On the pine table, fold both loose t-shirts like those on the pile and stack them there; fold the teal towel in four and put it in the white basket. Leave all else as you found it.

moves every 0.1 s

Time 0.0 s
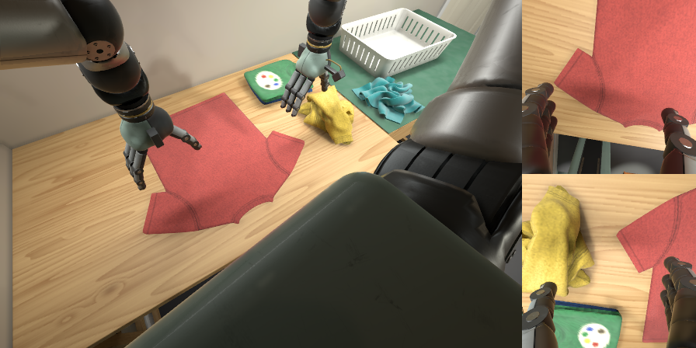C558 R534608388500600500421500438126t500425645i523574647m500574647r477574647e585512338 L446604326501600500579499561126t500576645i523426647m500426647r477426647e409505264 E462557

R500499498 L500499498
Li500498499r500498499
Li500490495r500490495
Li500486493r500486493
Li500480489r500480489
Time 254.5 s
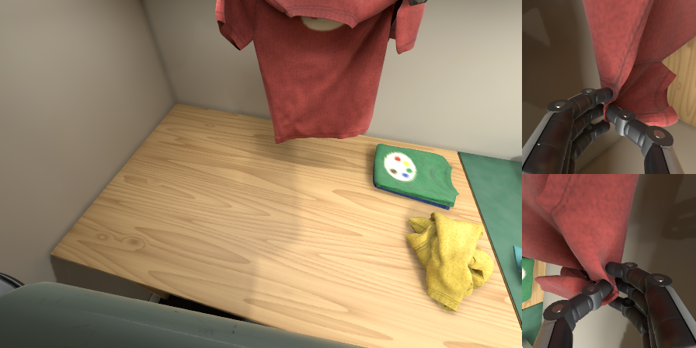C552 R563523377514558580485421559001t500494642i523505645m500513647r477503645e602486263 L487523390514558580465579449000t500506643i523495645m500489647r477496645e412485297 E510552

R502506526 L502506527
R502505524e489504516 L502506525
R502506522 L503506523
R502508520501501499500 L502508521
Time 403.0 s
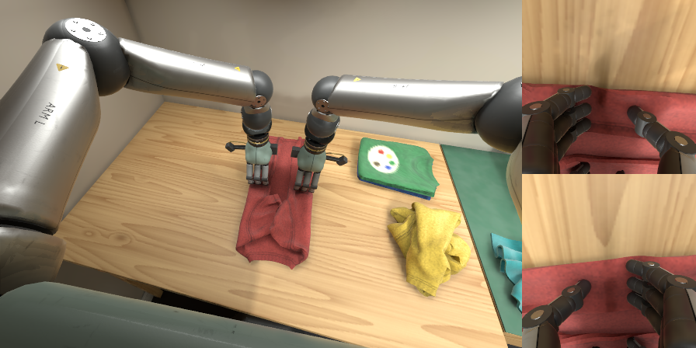C552 R533643356495600501483500401044t500469645i523529647m500530646r477530646e584543306 L500643361505600499518500598044t500532645i523470646m500471646r477471647e437536331 E510552

R497501481 L497500482
R498501484 L497500484
R499501489t500499500 L498501491m500498500
Ri500503501
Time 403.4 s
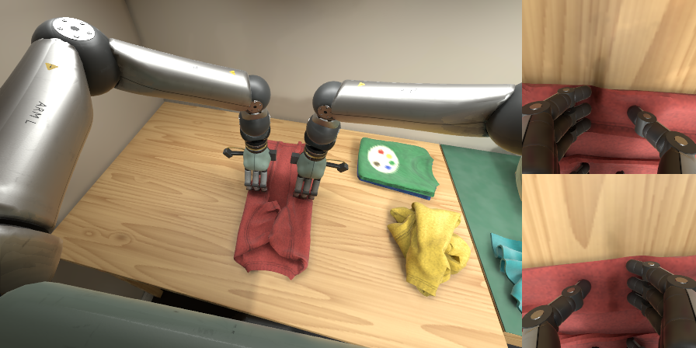C552 R533643351495600501483500401044t500468645i523529647m500530646r477530646e587543305 L499643357505600499517500598044t500532645i523470646m500471646r477471647e434536331 E510552

L500500499
Ri500503500m500501501 Lt500499499
R499501498 L500500498m500499501
R498500495 L500500495500500501500t500499500
R498500492501500501500 L499500493
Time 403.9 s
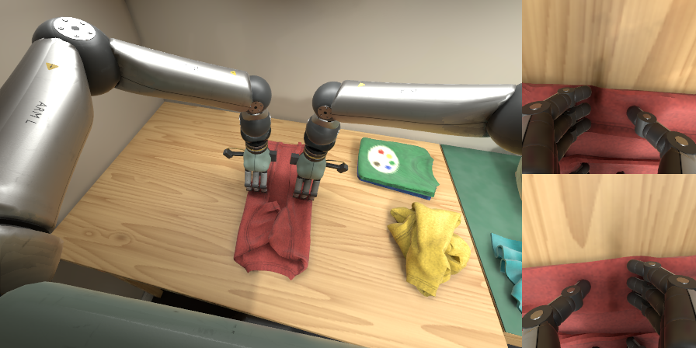C552 R532642350495600500483500401044t500468645i523530646m500530647r477530646e588543305 L499643356505600499517500598044t500531644i523470646m500470647r477471647e434536331 E510552

R498501490 L499500490
R498501488 L498500488
R497500485t500501500i500502501 L498500487
R497500485 L498500486
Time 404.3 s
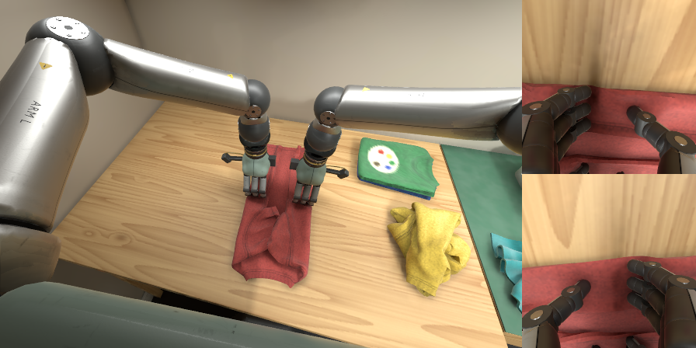C552 R531642345495600501483501401044t500468645i523531647m500530647r477530646e590543304 L498643351504600499517500598043t500531645i523470646m500470647r477471647e433536331 E510552

R498501485 L498500485
R498501486 L498500487
R499501491i500501500m500502500 L499500492i500500501m500499500
R499501496 Lt500501500
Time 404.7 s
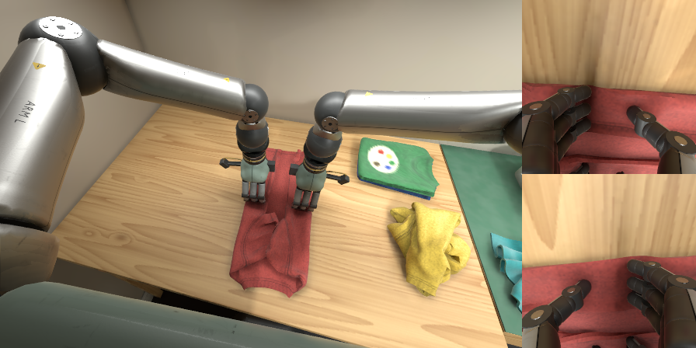C552 R531642341495600501483501401043t500469645i523530647m500530647r477530646e592543303 L497643347504600499517500598043t500531645i523470647m500470647r477471647e431536330 E510552

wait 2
Ri500501501
R500500497t500499500 L500500498i500499500
R499501495 L500500496
R499501492499501500500 L500500494500500499500
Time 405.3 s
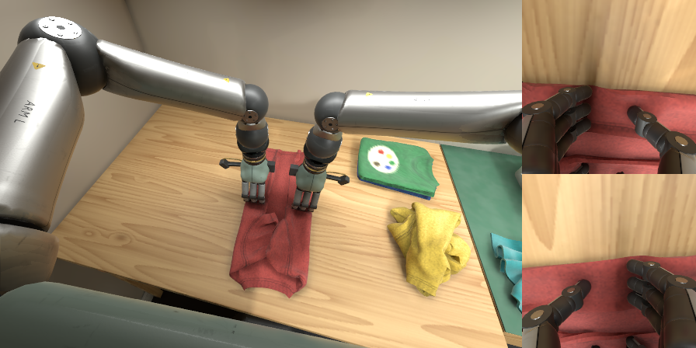C552 R531642340495600501483500401044t500468645i523530647m500530647r477530646e592543303 L497643346504600499517500598044t500532645i523471647m500470647r477471647e430536330 E510552

R498501488 L499500490
R498501485500501500500 L498500487500501500500t500499500i500499499
R498500482 L498500485
R497500480500501500500i500502500m500501501 L498500483500501500500
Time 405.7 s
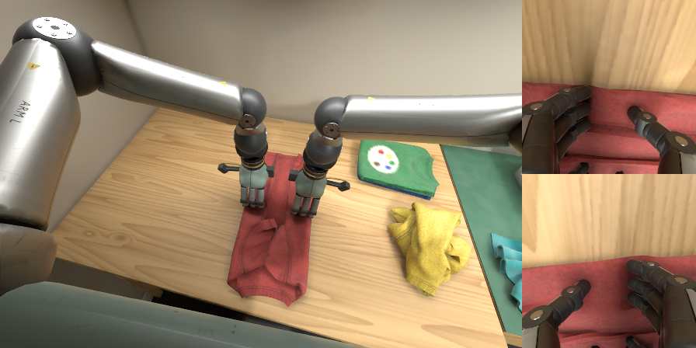C552 R530642336495600501482500402044t500468645i523529647m500530647r477530646e594543303 L497643342505600499518500598044t500532645i523471646m500470647r477471647e429536330 E510552

R497501480500502500500t500501500 L497500483500502500500i500498500
R497501481 L497500484
R497500481500501500500m500501500 L497500484500501500500
R497500482500501500500 L498500484500501500500i500499501
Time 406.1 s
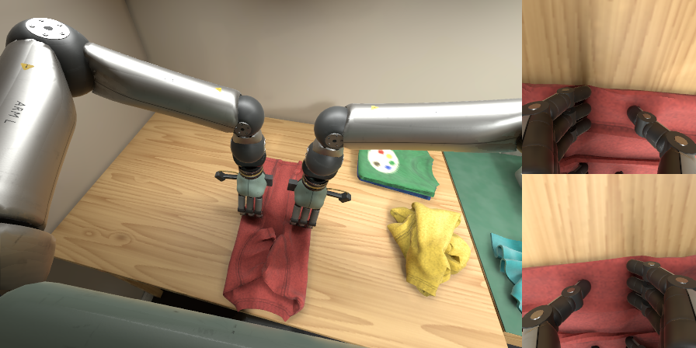C552 R528642327495600501479500402044t500469645i523530647m500530647r477530646e595544302 L495643334505600499520500598044t500532645i523470646m500470647r477471647e427536330 E510552

R497501484 L498500486
R498500488500501500500 L498500489500501500500
R499500493 L499500493
hold
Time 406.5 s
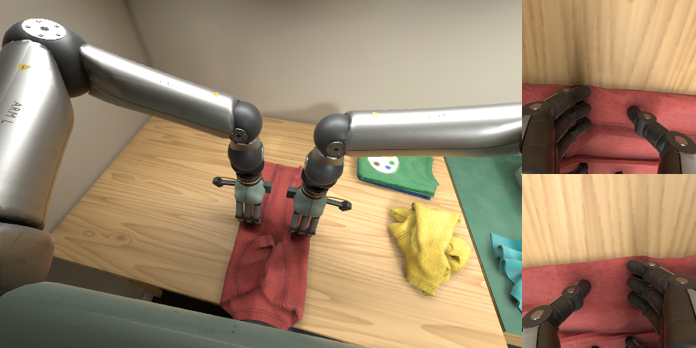C552 R528642322495600501478500402043t500469645i523530647m500530647r477530646e596545302 L494643330505600499521500598044t500531645i523470647m500470647r477471647e426536330 E510552

hold
hold
R500498498 L500498499
R500488499 L500488500501500499500
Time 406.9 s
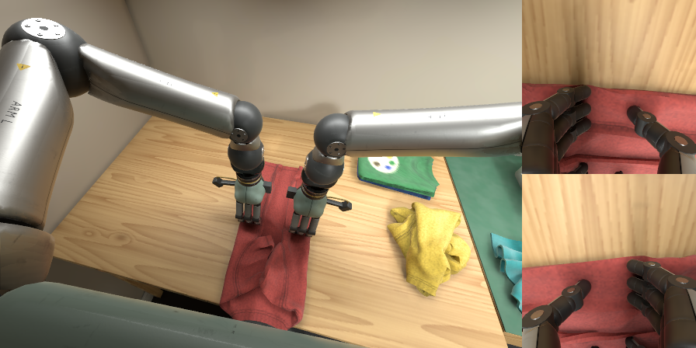C552 R528642322495600501478500402044t500469645i523530647m500530647r477530646e596544301 L494642330505600498522500598044t500531645i523470647m500470647r477471647e426536330 E510552

R501478502t500499500i500502500m500502500e501480498 L501477502t500500501m500498500r500499500
R502474507i500501500m500501500e500470497 L502473506t500501500m500499500
R504475513t500498500r500501500e497471497 L502476512t500502500r500498500
R506477524e498477497 L505477523
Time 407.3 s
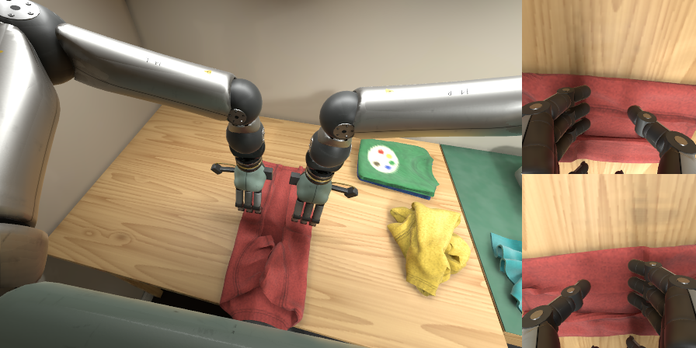C552 R529632326495600501478500402046t500468645i523532647m500531647r477530646e596534301 L495632333506600499522499598046t500532645i523469647m500469647r477470647e424530328 E510552

R509479533m500501500r500502500 L507478533i500499500
R511484538t500499500 L509484538t500501500m500499500r500499500
R511490539t500499500i500501500r500502500 L509490539499500500500t500501500i500498500r500499500
R510495538500500500500 L508495538e522498503
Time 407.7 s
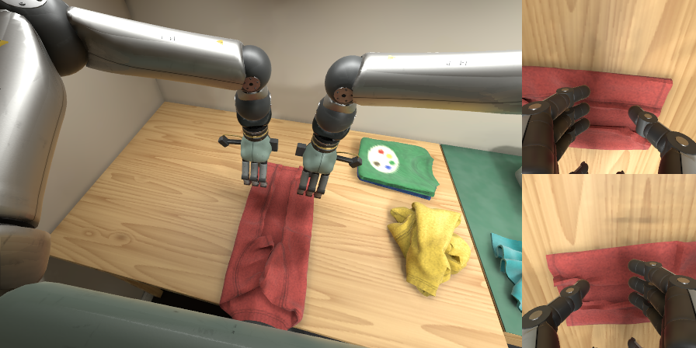C552 R534625344495600500478499402047t500467645i523532647m500532647r477532646e593529300 L499625351506600498522501598047t500533645i523468647m500468647r477469647e429527328 E510552

R508500535499500500500t500499500m500501500 L507499536499500501500t500501500m500499500r500499500
R507502533499500500500t500499500 L507501533r500499500
R507503531499500499500 L506503531500500501500
R507503529 L505503529500500501500
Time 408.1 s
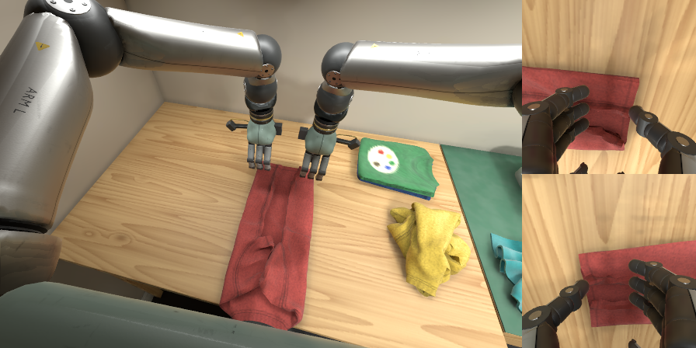C553 R537627358495600498479497402049t500466645i523532647m500532647r477532646e585531304 L502626366504600496522503598048t500534645i523468647m500468647r477468647e439528329 E510552

R506502525500500500500 L505502525499500501500
R504500514500500500500 L503500514
R501499503 L501499503
hold
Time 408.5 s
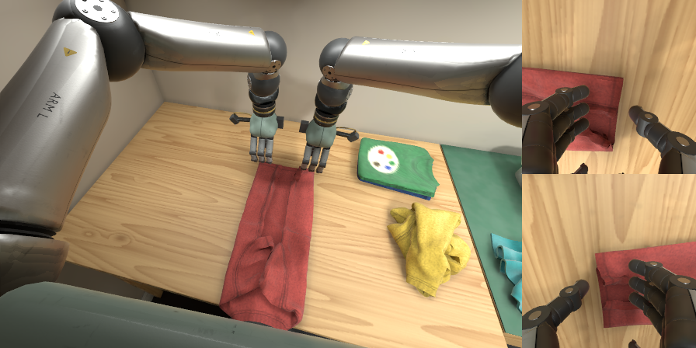C553 R538627364495600497479496402049t500466645i523532647m500532647r477532646e580532306 L503627371503600495522504598049t500534645i523468647m500468647r477468647e446530329 E510552

hold
hold
hold
R500500499
